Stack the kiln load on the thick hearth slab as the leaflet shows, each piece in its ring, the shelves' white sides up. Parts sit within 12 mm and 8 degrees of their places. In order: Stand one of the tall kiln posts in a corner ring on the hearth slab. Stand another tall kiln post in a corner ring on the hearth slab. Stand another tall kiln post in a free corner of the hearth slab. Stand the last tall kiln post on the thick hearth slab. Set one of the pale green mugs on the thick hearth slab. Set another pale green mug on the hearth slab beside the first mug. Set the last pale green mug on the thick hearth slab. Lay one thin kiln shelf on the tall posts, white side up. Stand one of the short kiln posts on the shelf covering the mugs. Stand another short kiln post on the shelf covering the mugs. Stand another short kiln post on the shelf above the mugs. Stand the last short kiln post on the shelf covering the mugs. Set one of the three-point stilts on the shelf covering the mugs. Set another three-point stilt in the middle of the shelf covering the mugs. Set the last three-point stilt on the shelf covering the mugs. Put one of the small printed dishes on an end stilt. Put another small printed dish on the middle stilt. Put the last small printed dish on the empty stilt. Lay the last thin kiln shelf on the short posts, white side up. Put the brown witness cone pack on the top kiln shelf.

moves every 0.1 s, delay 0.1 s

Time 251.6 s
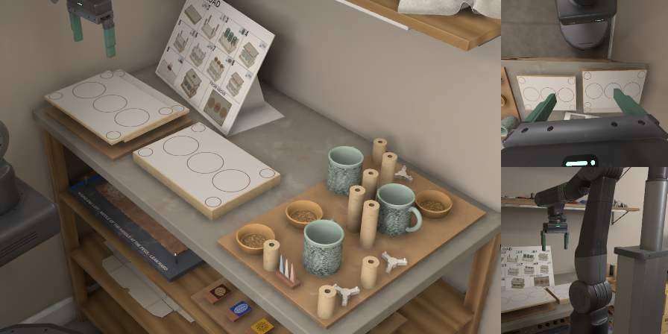C535 R405703654500600500425500567110e340620593

hold
B500498501
B499492502
B499484504
B498476506
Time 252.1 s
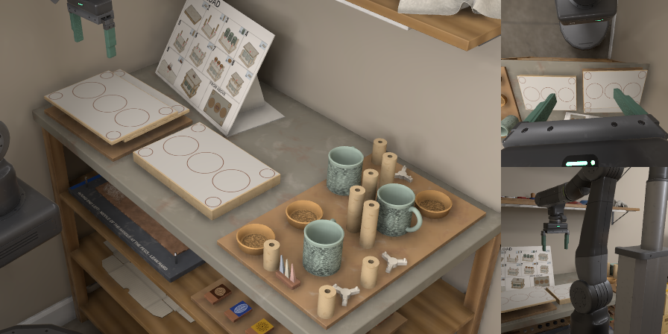C535 R405703653500600500425500566110e341620592

B497468508
B497461510
B497455512
B496450513
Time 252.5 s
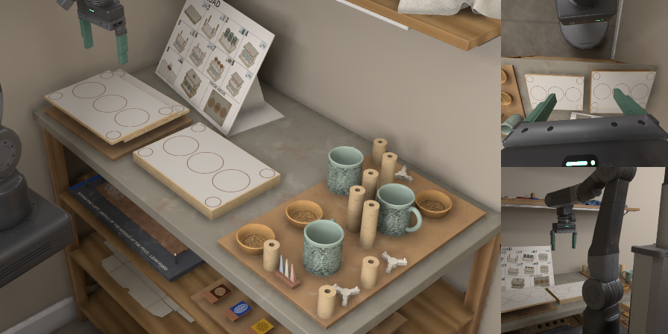C535 R414703644500600500423500564110e350620582

B495444514
B495439516
B495436517
B495433517
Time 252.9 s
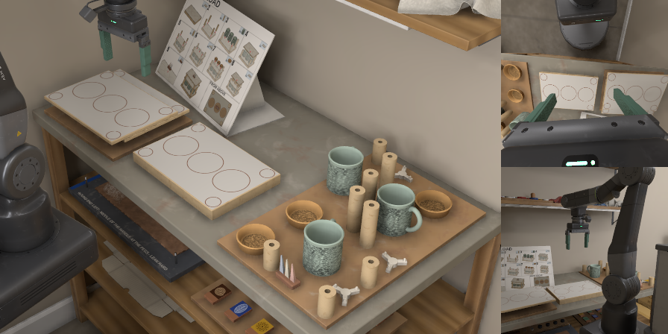C535 R429703629500600500421500561110e367620565

B495431518
B495429518
B495429518
B495430518
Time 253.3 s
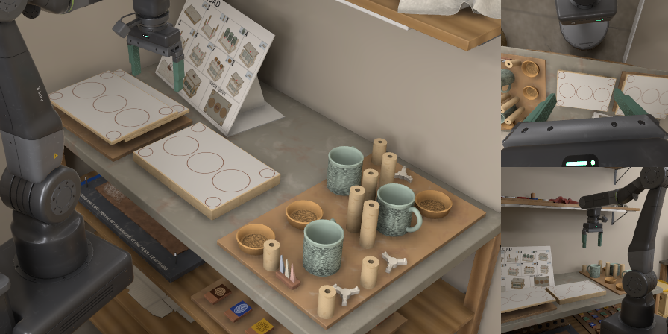C535 R448703613500600500417500556110e389620546

B495432518
B495434517
B495437516
B496441516
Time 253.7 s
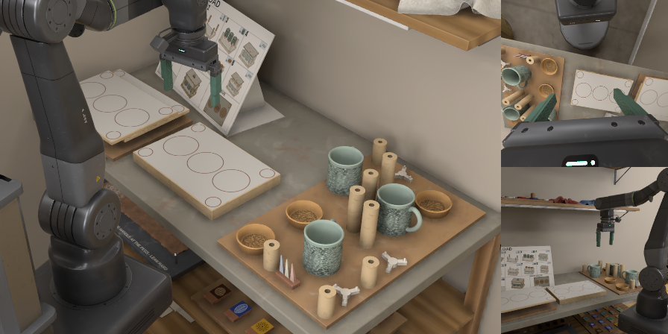C535 R467703597500600500415500552110e412620527

B496446514
B496452512
B496458511
B497465510
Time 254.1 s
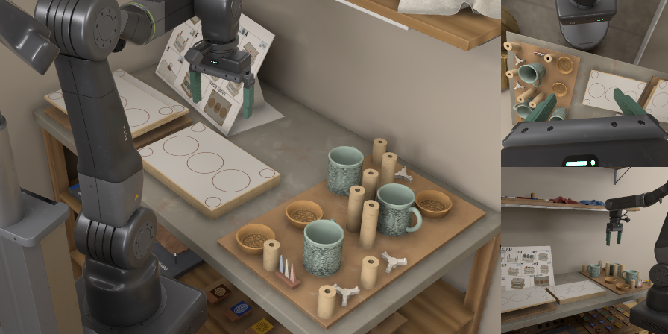C535 R483703586500600500412500548110e432620513

B498472507
B499480505
B499487503
hold
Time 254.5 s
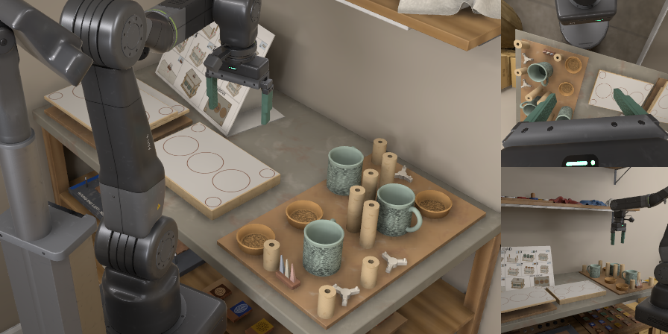C535 R491703581500600500411500546110e442620506

hold
hold
hold
hold
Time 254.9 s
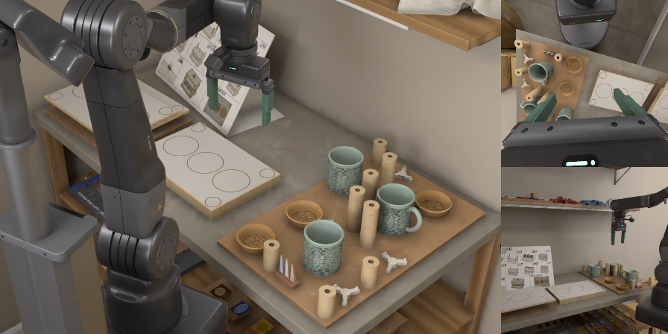C535 R491703581500600500411500546110e443620506

R510506500500500500460
R520513501500500500460
R531519502500500500460
R539524502
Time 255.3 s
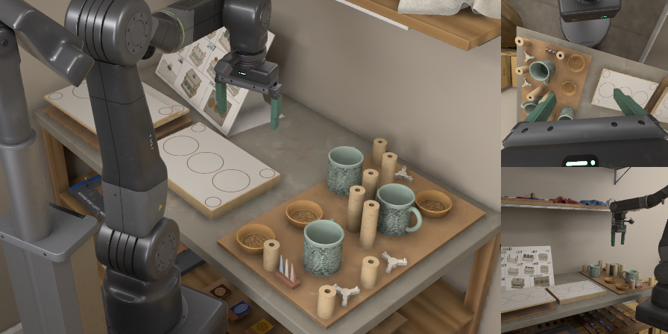C535 R497706581500600500411500546110e444620509

R544527502
R545527502500500499469
R545527502
R545527502
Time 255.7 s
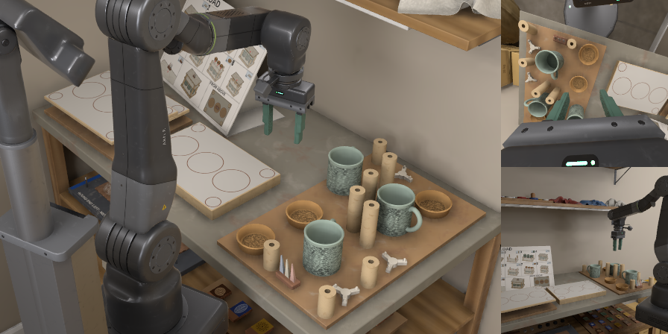C535 R516718582500600500411500546058e453621523

R545527502
R545527502500499499500
R544528502
R543529502
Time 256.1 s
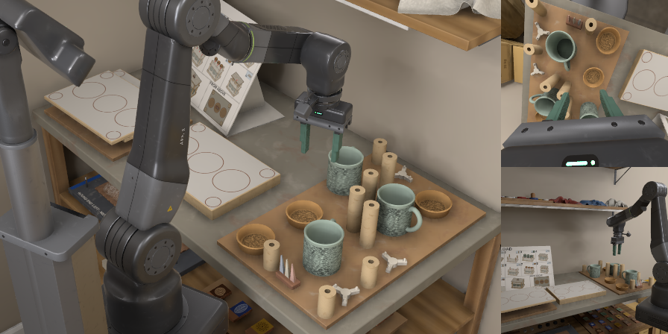C535 R535730583500600500411500546058e468625536

R540529502
R536529501
R526525500
R515518500
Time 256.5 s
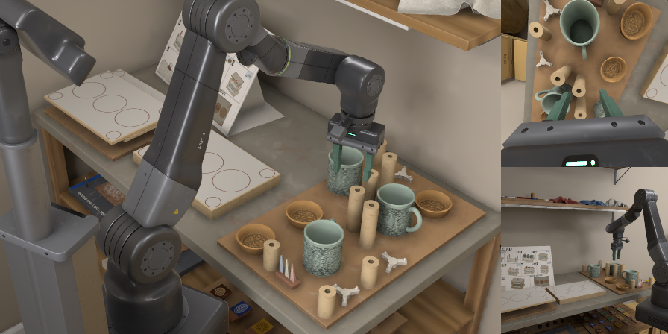C535 R553743584500600500411500546058e484633546

R505509500
R500502500
hold
hold
hold
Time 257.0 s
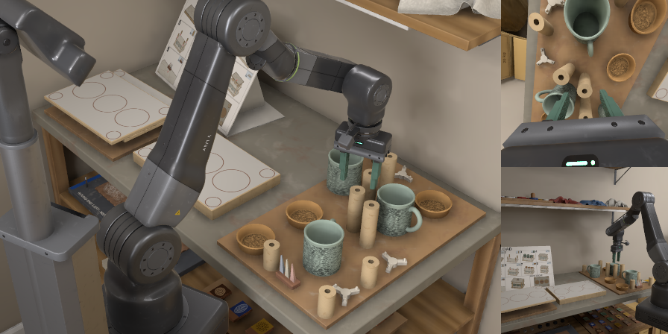C535 R555747584500600500411500546058e488635548

hold
R498499499
R498498499
R498498499
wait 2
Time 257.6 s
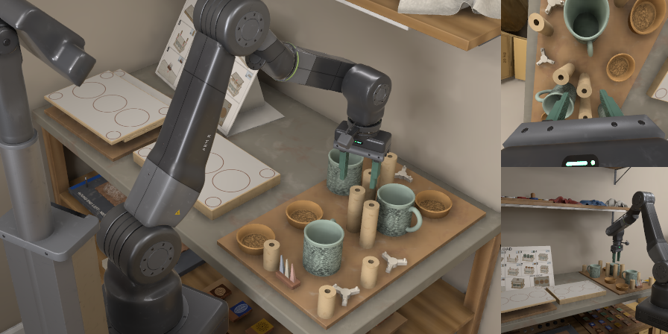C535 R555747584500600500411500546058e488635548

hold
R499509500
R499520500501500501500
R499528500
R499530499
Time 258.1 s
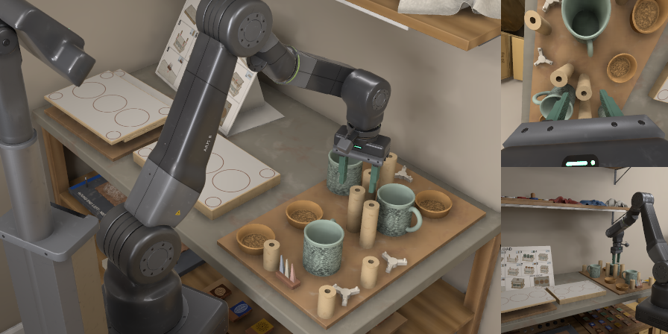C535 R555751585500600500411500546058e490637550

R499525499
R499516499
R499506499
hold
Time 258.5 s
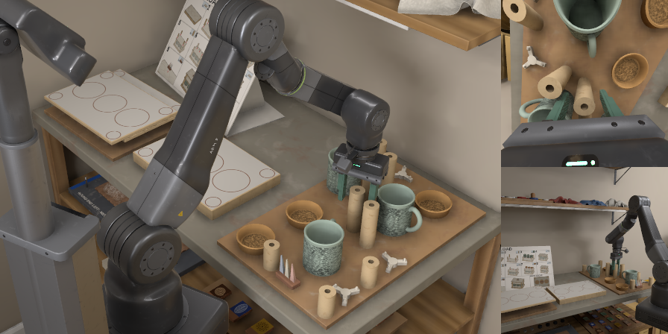C535 R555762585499600500411499546058e494641553

hold
R499499500500499500460
R499499500500499500460
R498500499500500500460
hold
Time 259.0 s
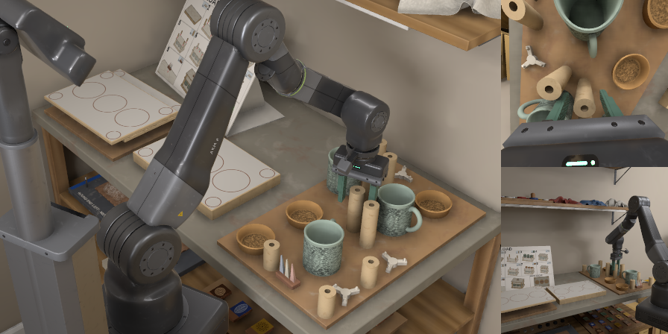C535 R555762585499600500411499545058e494641553

R499499499500500500460
R499499500500500500465
hold
hold
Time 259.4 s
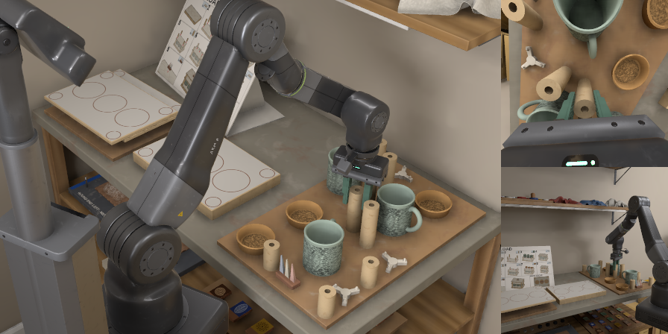C535 R555762584499600500411499545033e495641553

R498493501
R496483503
R488477511
R476477523500499499500
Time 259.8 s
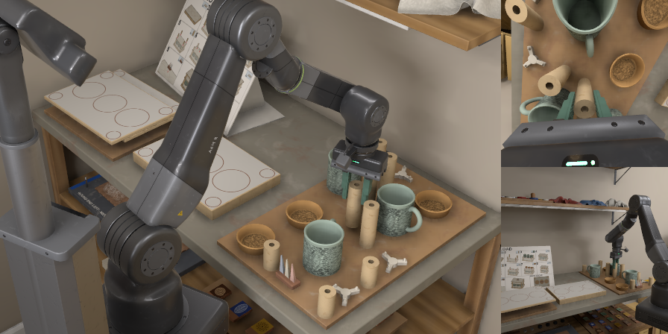C535 R554758586499600500411499545033e493640553

R467480532500498500500
R462484537500498500500
R461488539
R461490539500498500500
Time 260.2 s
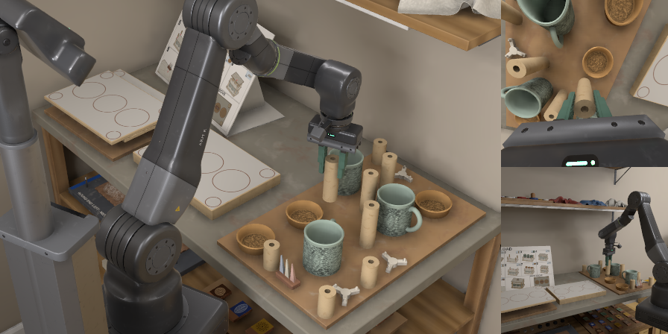C535 R540751600500600500410500543033e483636555

R461492539
R461493539501498500500
R461494539
R461494538500498501500
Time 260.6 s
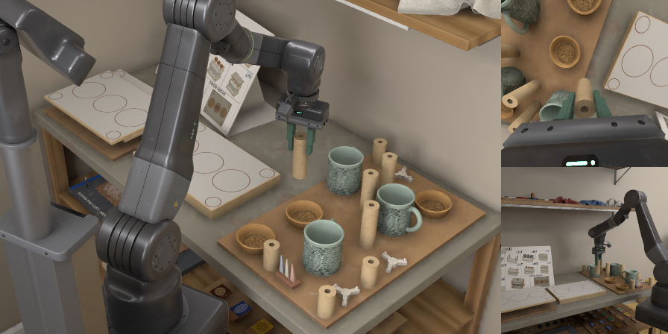C535 R523747618500600500409500540033e474635560

R461494539500498501500
R461495539500498500500
R461495539
R461495539501498500500
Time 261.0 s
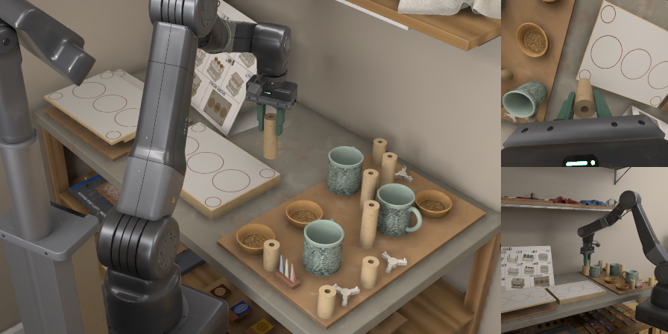C535 R506746635500600499407500538033e466637567

R461495539501498500500
R461495538500498500500
R462496539500498500500
R462498539501498501500
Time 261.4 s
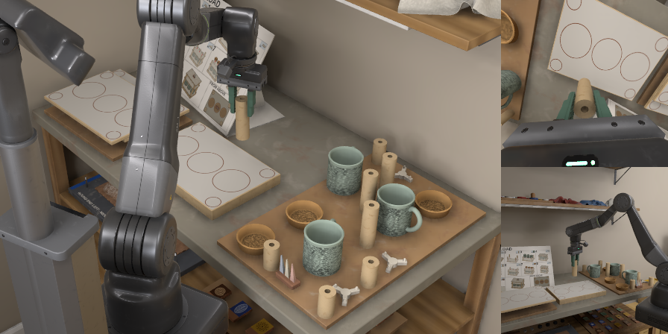C535 R489744652500600499406501535033e459641575

R461499539501498501500
R461500538500498500500
R462505538
R464510536501498500500
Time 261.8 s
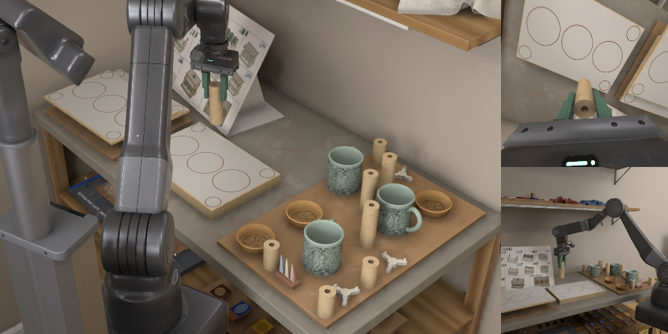C535 R472744670500600499406501533033e451649586

R472514529
R483516517
R492513507
R498505501
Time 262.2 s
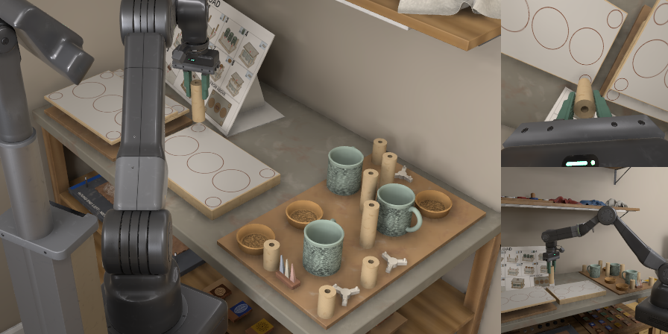C535 R461751681500600500405500531033e446659595

hold
hold
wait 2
R502498498
hold
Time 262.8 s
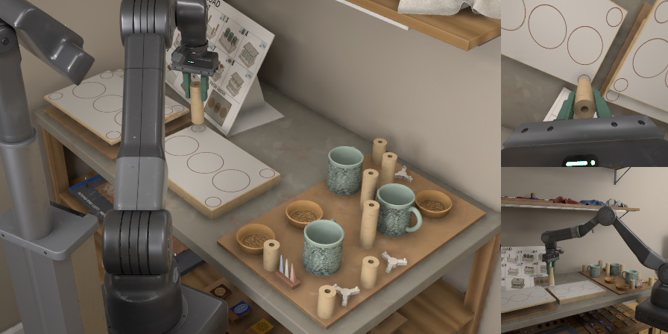C535 R461752681500600500405500531033e445660596

hold
hold
R500506498500499500500
R500512498
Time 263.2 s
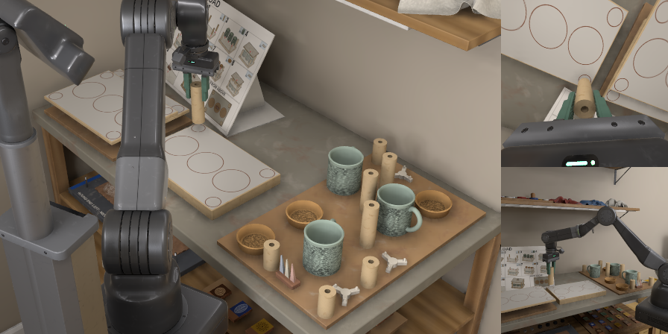C535 R461752681500600500405500531033e445659596

R500513498
R501509498500500500514
R501505499
hold
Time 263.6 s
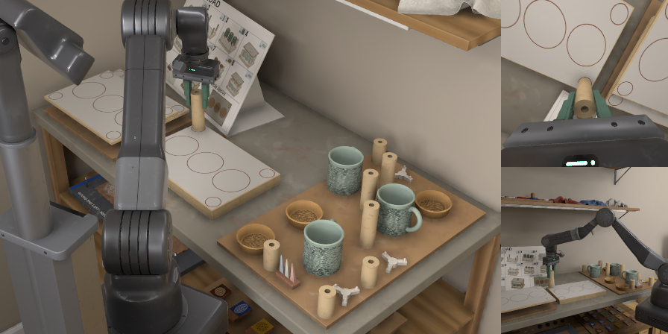C535 R461758681500600500405500531033e445661597

hold
R500499498
hold
hold
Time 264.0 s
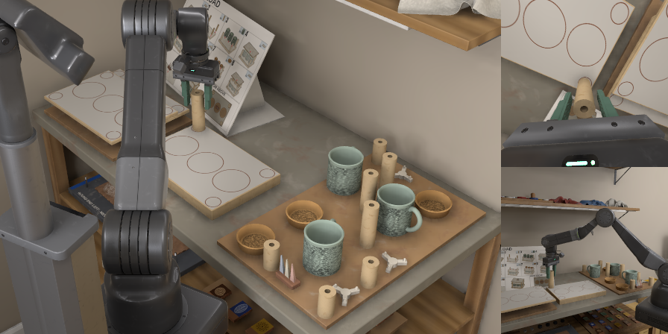C535 R461758681500600500405500531047e445661597

hold
R500488499
R501475499500500501511
R503467497
R508467494
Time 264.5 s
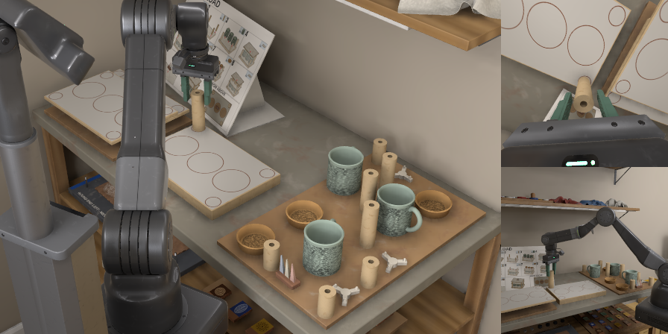C535 R461753681500600500405500531047e446660596

R521473487
R535481480500499500500
R544488475
R546492473500499500500
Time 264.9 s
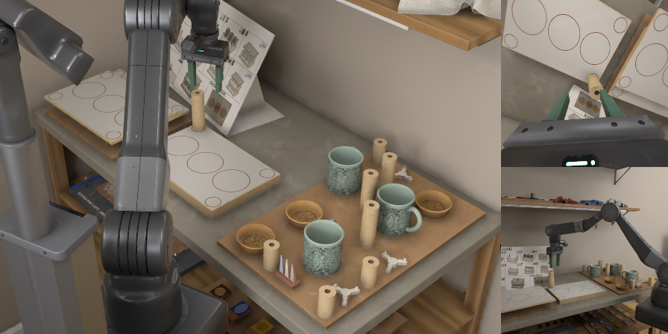C535 R470742676499600500405500530058e450653590

R547495473500499499500
R547497473500498499500
R547498473
R547499472500499500500
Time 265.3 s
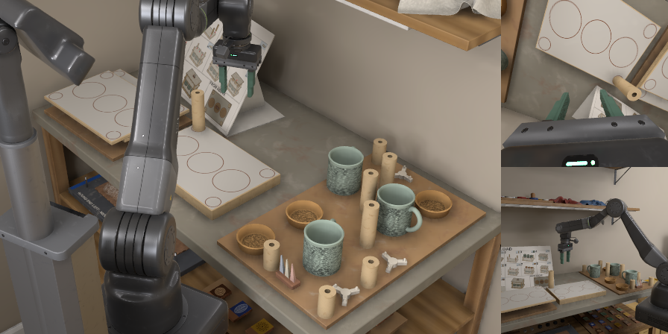C535 R490739665500600500404500528058e459648584

R547500473500499500500
R547500473500499500500
R547500473500499499500
R547500472500499499500
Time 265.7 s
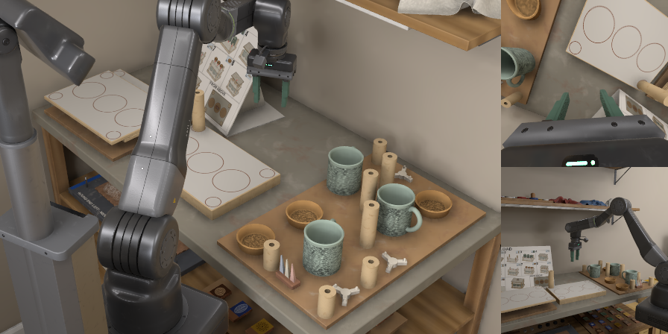C535 R511740654499600500404499527058e469646579

R547501473500499500500
R547501473500499500500
R547501473500498499500
R547501473
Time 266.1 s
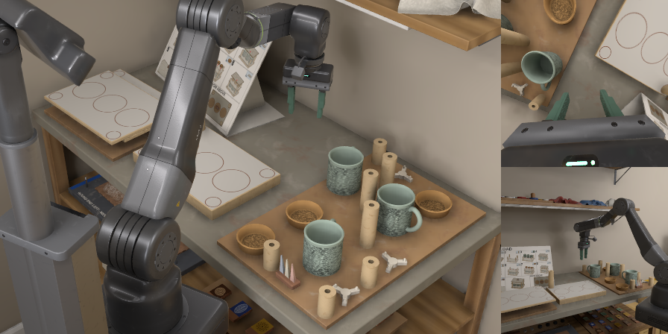C535 R532740642499600500403499525058e479646575

R546502473500499500500
R546502473500499500500
R546503474
R546504474500499499500
